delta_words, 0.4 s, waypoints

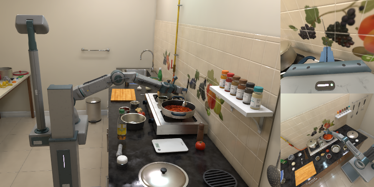R 374 558 1821, 83 21 52, 53 1 -85, 1. Base. Camera 861, 1 31 95, 100 -3 0

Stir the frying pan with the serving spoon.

R left 24 up 1 near 91 tipaway 0 close 1 B500500500
